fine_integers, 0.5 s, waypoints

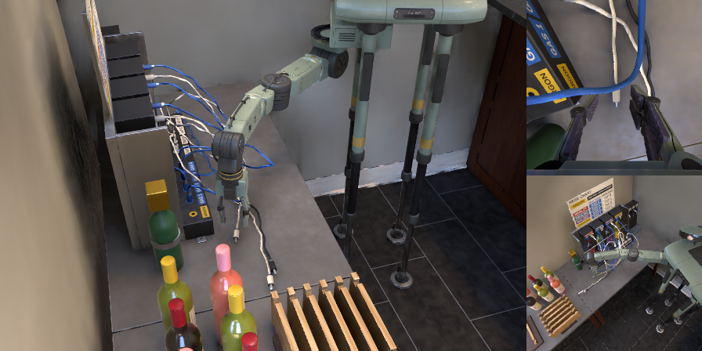R 477 677 844, 0 4 -100, -100 -1 0, 52. Base. Camera 244 1830 1924, 10 -78 -62, -99 -10 -3
47656,67666,84437,-22196,21882,447,5168,0,0,0

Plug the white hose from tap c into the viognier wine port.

47245,67806,80061,-22360,21589,468,2067,0,3,1
